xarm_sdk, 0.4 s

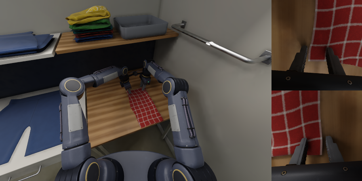R 651 -55 778, -6 17 -98, 94 34 0, 35. L 613 58 778, 6 -18 -98, -94 -33 0, 36. Base. Head 0 47. Camera 54 0 1382, 68 0 -73, 0 -100 0
right.set_servo_cartesian([651.0, -55.1, 777.6, 179.8, -10.6, 110.0])
right.set_gripper_position(268)
left.set_servo_cartesian([612.7, 57.7, 777.9, 180.0, -11.3, -70.7])
left.set_gripper_position(279)
base.move(0.0, 0.0, 0.0)
head.move(0.1, 47.1)

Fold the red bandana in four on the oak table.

right.set_servo_cartesian([651.1, -55.1, 771.5, 179.8, -10.6, 110.0])
left.set_servo_cartesian([612.7, 58.0, 771.6, 180.0, -11.3, -70.7])
base.move(-0.1, 0.0, 0.0)
